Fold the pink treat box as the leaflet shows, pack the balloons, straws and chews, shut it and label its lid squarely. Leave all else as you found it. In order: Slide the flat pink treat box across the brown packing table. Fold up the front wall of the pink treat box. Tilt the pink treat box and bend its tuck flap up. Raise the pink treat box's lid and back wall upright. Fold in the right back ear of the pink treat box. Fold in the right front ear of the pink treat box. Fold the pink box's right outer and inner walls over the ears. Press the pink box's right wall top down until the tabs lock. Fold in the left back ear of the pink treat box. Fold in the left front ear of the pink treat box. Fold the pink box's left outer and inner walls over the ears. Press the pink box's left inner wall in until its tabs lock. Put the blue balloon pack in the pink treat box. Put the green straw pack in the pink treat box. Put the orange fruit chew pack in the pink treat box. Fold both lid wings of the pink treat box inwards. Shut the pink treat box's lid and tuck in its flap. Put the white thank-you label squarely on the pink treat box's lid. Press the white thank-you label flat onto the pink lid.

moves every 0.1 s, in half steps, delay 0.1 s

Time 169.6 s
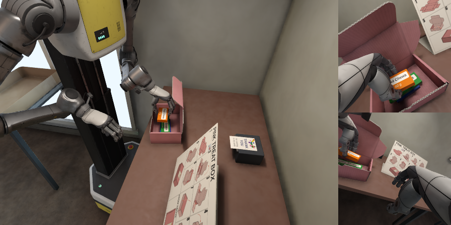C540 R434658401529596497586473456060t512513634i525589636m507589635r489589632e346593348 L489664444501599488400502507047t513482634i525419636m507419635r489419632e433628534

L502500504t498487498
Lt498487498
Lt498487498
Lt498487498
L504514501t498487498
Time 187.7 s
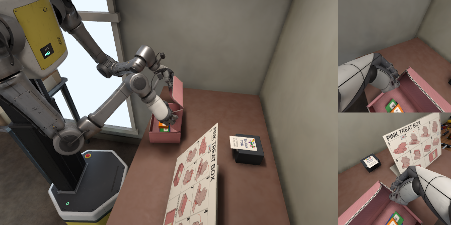C540 R502646417542576549539534414004t517541634i525561636m506561637r488555631e400637377 L503645472539577449457466416004t517458634i525437636m507438638r489446631e405636518

Rt500514496m500489495 L498504480493502502500t500485495m499512495e507498498
R493506515504496495500t500513496m500487494r501500500 L490506484494504498500t500484495r499499500
R480512514503494490500t500513496m499486494 L478512486495506490500t500484495i498513496
R468518513503494484500t500514495i498486495 L468518488496506483500t500485495m499513494r500501500
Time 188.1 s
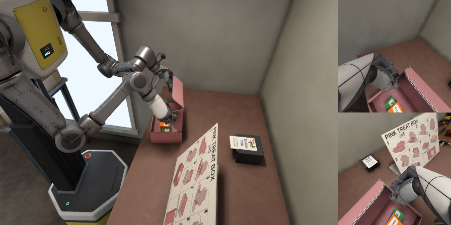C540 R501646418545575549537534414006t517541634i526564637m507563638r489555631e398638378 L502646471542576450459466415006t517459635i526436636m507437638r489446631e402637518

R463522513503494481500t500513496m499487494r499499500 L463522487496508481500t500486495m499514494
R464524514503494481500t500513496 L465524489494508482500t500486495m499514493
R470526514503492481500t500513496 L468526488494506482500t500486495e435516505
R471530512503492481500t500513496r500499500 L468528488496506483500t500486495
